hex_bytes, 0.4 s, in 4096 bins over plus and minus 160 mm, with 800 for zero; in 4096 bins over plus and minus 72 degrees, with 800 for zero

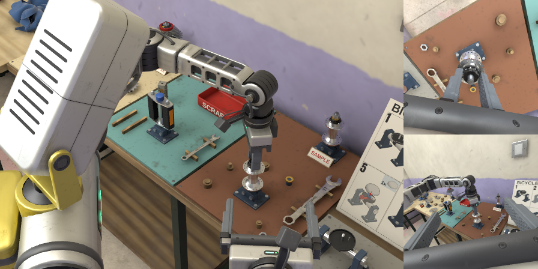R 99 644 554, 9 8 99, 100 -3 -9, 110. L 117 905 935, 0 100 0, -11 0 99, 29. Base. Camera 1035, 0 66 75, 100 1 0

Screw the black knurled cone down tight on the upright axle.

8008008008008008000007FF7FF7FF7FE803247BD6800800800
